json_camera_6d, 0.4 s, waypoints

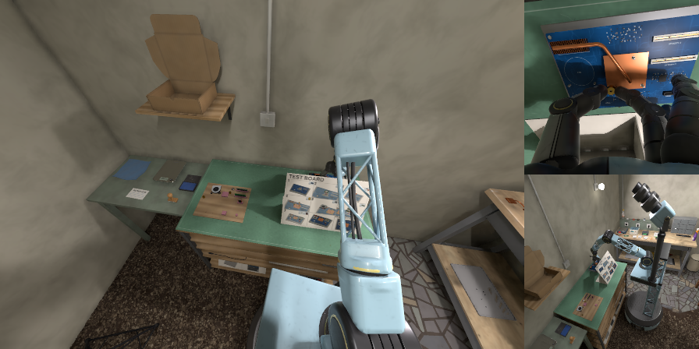R 425 48 1109, -1 67 74, 95 23 -19, 11, tips 0 -19 176, 30 106 171, 0 15 178, -30 107 170. Base. Head 15 48. Camera 1740, 0 -67 -74
{"arm": {"position": [0.425, 0.048, 1.109], "rotation": [0.298, -0.708, 0.640, 0.955, 0.227, -0.193], "gripper": 0.011, "thumb": [0.000, -0.019, 0.176], "index": [0.030, 0.106, 0.171], "middle": [0.000, 0.015, 0.178], "ring": [-0.030, 0.107, 0.170]}, "base": [0.000, 0.000, 0.000], "head": [0.260, 0.836]}

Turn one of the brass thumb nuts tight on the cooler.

{"arm": {"position": [0.425, 0.048, 1.109], "rotation": [0.839, -0.400, 0.369, 0.544, 0.626, -0.558], "gripper": 0.000, "thumb": [0.000, -0.016, 0.175], "index": [0.030, 0.106, 0.170], "middle": [0.000, 0.012, 0.178], "ring": [-0.030, 0.107, 0.171]}, "base": [0.000, 0.000, 0.001], "head": [0.260, 0.836]}
